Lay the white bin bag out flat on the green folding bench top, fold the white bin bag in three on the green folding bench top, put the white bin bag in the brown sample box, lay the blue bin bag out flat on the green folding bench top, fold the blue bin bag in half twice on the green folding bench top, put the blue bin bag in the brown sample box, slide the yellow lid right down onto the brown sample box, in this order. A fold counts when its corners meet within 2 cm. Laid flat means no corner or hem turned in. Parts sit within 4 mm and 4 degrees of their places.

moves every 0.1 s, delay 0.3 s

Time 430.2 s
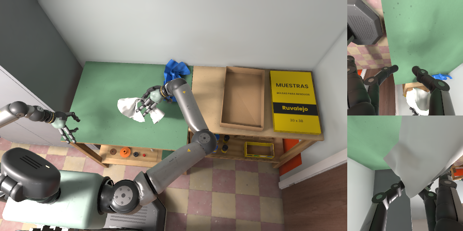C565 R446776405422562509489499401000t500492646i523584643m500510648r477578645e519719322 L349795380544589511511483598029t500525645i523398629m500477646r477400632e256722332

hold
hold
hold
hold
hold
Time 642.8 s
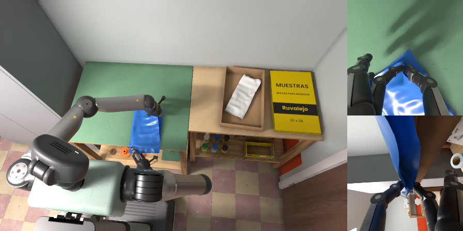C565 R421840353442500581500600500000t500490646i523588641m500507648r477586642e517789294 L457828413503595532569522431000t500506646i523422645m500490648r477422645e392726371

R500498499
R499498499r500497501
R499498500i500497501r500496502
R499497500
Ri500498501r500498501
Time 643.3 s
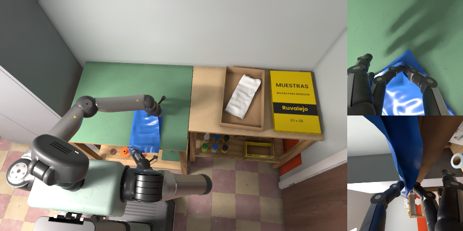C565 R421839353442500581500600500000t500490646i523582643m500507648r477581644e518789294 L457828413503595532569522431000t500506646i523422645m500490648r477422645e392726371

R499498499i500498501
R499498499
R499498499
R499498499
hold
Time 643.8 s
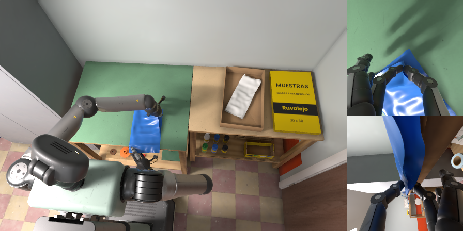C565 R421838354442500581500600500000t500490646i523579645m500507648r477578645e518788294 L457828413503595532569522431000t500506646i523422645m500490648r477422645e392726371

R499498499
hold
hold
hold
hold
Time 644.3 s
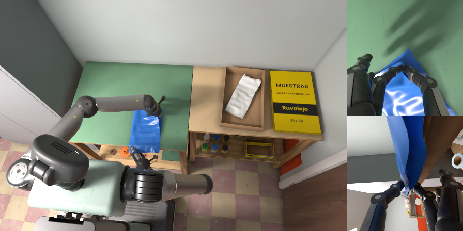C565 R421837353442500581500600500000t500490646i523578645m500507648r477577645e518788294 L457828413503595532569522431000t500506646i523422645m500490648r477422645e392726371

hold
hold
hold
hold
hold
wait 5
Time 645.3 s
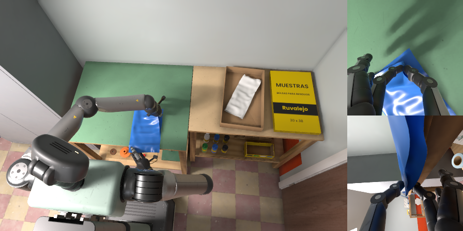C565 R421837353442500581500600500000t500490646i523578645m500507648r477577645e519788294 L457828413503595532569522431000t500506646i523422645m500490648r477422645e392726371

hold
hold
hold
hold
hold
hold
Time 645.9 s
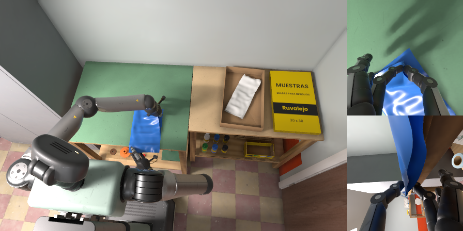C565 R421837353442500581500600500000t500490646i523578645m500507648r477577645e519788294 L457828413503595532569522431000t500506646i523422645m500490648r477422645e392726371

hold
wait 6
R498499499 L499499501
R497499498 L500499502
R497499497 L500500503
R497499497 L500500503
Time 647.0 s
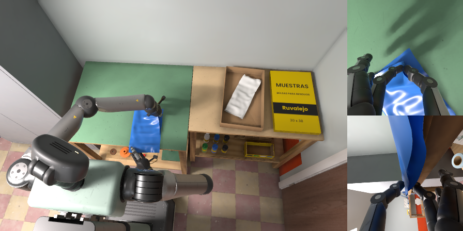C565 R421837353442500581500600500000t500490646i523578645m500507648r477577645e519788294 L457828413503595532569522431000t500506646i523422645m500490648r477422645e392726371

R497499498 L500499503
R497499498 L500498503
hold
L499499500
hold
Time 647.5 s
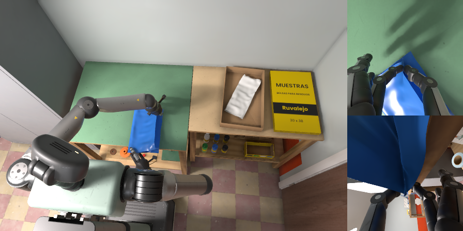C565 R420837353442500581500600500000t500490646i523578645m500507648r477577645e518789294 L458828415503595532569522431000t500506646i523422645m500490648r477422645e393727370

hold
hold
hold
hold
hold
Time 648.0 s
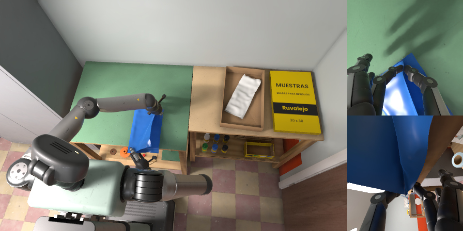C565 R420837352442500581500600500000t500490646i523578645m500507648r477577645e518789294 L458828415503595532569522431000t500506646i523422645m500490648r477422645e394727370

hold
hold
hold
hold
hold
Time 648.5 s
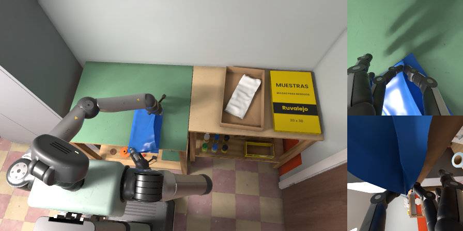C565 R420837352442500581500600500000t500490646i523578645m500507648r477577645e518789294 L458828415503595532569522431000t500506646i523422645m500490648r477422645e394727370

hold
hold
hold
hold
hold
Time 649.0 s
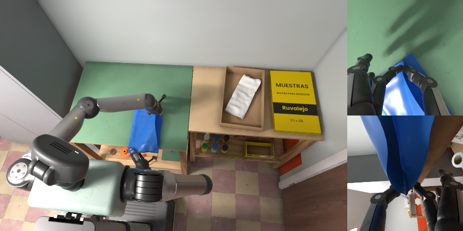C565 R420837352442500581500600500000t500490646i523578645m500507648r477577645e518789294 L458828415503595532569522431000t500506646i523422645m500490648r477422645e394727370

hold
hold
hold
hold
hold
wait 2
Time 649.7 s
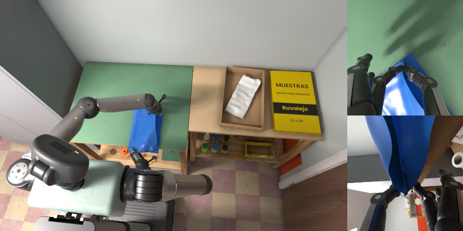C565 R420837352442500581500600500000t500490646i523578645m500507648r477577645e518789294 L458828415503595532569522431000t500506646i523422645m500490648r477422645e394727370

hold
hold
hold
hold
R500499500 L501500498
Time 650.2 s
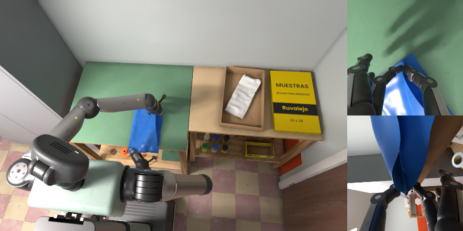C565 R420837352442500581500600500000t500490646i523578645m500507648r477577645e518789294 L458828415503595532569522431000t500506646i523422645m500490648r477422645e394727370

R502499501 L502501498
R503499502 L503502498
R503500502 L503502498
R503500502 L502502497
R503499502 L501501498
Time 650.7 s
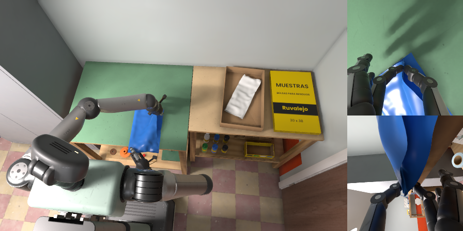C565 R421837353442500581500600500000t500490646i523578645m500507648r477577645e518788294 L459828415503595532569522431000t500506646i523422645m500490648r477422645e394727370

R501499501
L500500499
hold
L499499498
hold
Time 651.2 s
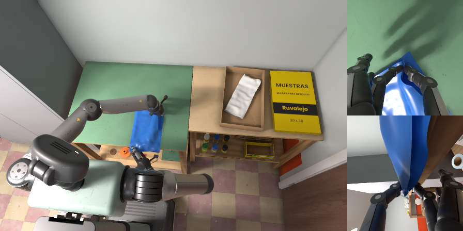C565 R422837354442500581500600500000t500490646i523578645m500507648r477577645e519787294 L460829414503595532569522431000t500506646i523422645m500490648r477422645e396729368

hold
hold
hold
hold
hold
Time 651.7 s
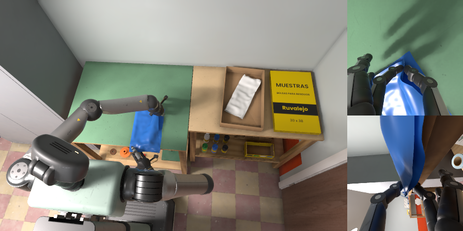C565 R422837354442500581500600500000t500490646i523578645m500507648r477577645e519788294 L461830414503595532569522431000t500506646i523422645m500490648r477422645e396729368

hold
hold
hold
hold
hold
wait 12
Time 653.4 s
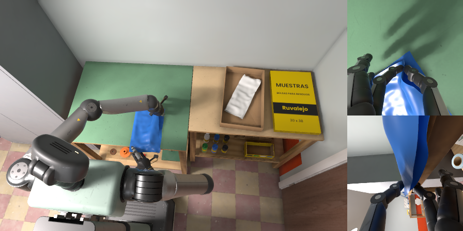C565 R422837354442500581500600500000t500490646i523578645m500507648r477577645e519788294 L461830414503595532569522431000t500506646i523422645m500490648r477422645e396729368

hold
hold
hold
hold
hold
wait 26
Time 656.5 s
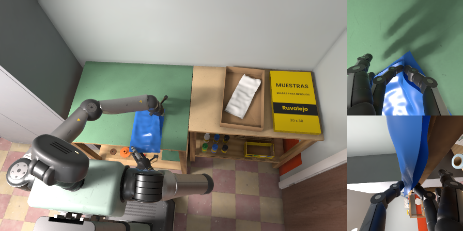C565 R422837354442500581500600500000t500490646i523578645m500507648r477577645e519788294 L461830414503595532569522431000t500506646i523422645m500490648r477422645e396729368

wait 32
Lt500493496i500498499m500512494r500498499
L499499499499500499500t500504498i500488494m500501497r500489495
L499500499499501498500t500517499i500480488m500489498r500480488
L499500499499501498500t500520499m500485499
L499499499499501498500t500518500i500488491r500487491
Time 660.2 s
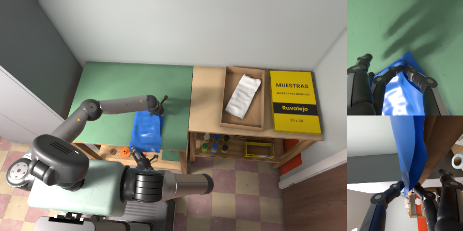C565 R422837354442500581500600500000t500490646i523578645m500507648r477577645e519788294 L461830414503595532569522431000t500506646i523422645m500490648r477421644e396729368

L500500498498501497500i500491493r500491493
L500500498498502497500t500505500
L499500498498502497500r500498498
L499500499499501496500
L500500498499502496500
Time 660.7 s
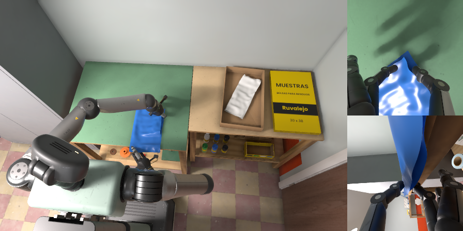C565 R422837354442500581500600500000t500490646i523578645m500507648r477577645e519788294 L461830414507595529568517429032t500526645i523399631m500475647r477398630e393729370

L500500498498503496500
L500501498498503496500
L500502498499503495500
L500501497499504495500
L501500498499503495500
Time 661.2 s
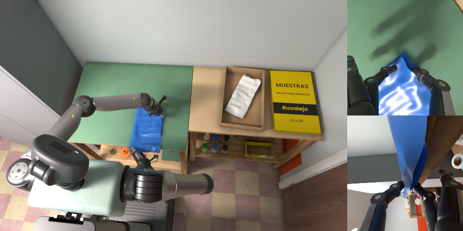C565 R422837354442500581500600500000t500490646i523578645m500507648r477577645e519788294 L462831413515595526566510426034t500527645i523397629m500475647r477398629e388728373

L504500499499502496500
L506500499499502497500
L508500498499502497500
L509500498499501498500
L510499500499500499500
